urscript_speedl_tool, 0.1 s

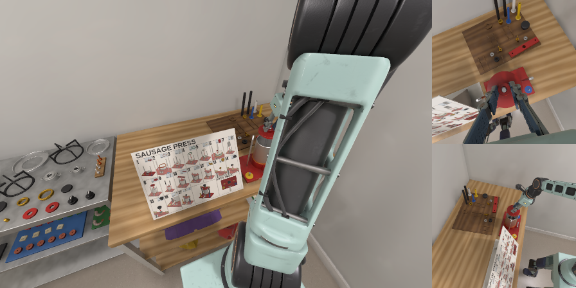R 240 444 559, -8 94 34, 97 0 22, 31. Base. Camera 709, 0 70 71, 100 0 0

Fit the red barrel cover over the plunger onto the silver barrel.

speedl(in_tool([-0.039, -0.001, 0.113, 0.00, 0.00, 0.00]), a=5)
rq_move(215)
set_base([0.000, 0.000, 0.00])
